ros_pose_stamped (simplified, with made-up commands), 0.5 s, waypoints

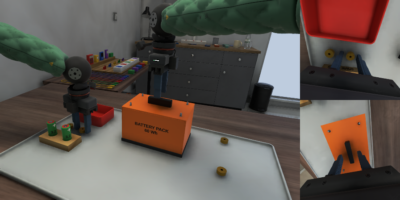R 886 -93 184, 0 0 -100, 100 0 0, 45. L 804 162 25, 0 0 -100, -9 -100 0, 40. Camera 333 -270 389, 86 33 -38, 37 -93 5
right_pose: {position: {x: 0.8856, y: -0.0934, z: 0.1835}, orientation: {x: -0.706, y: -0.708, z: 0.001, w: 0.000}}
right_gripper: {position: 0.0451}
left_pose: {position: {x: 0.8038, y: 0.1616, z: 0.0248}, orientation: {x: -0.999, y: 0.044, z: 0.002, w: 0.001}}
left_gripper: {position: 0.0401}

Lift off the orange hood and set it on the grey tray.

right_pose: {position: {x: 0.8848, y: -0.0948, z: 0.1517}, orientation: {x: -0.707, y: -0.708, z: 0.001, w: 0.000}}
right_gripper: {position: 0.0442}
left_pose: {position: {x: 0.8038, y: 0.1614, z: 0.0248}, orientation: {x: -0.999, y: 0.044, z: 0.002, w: 0.002}}
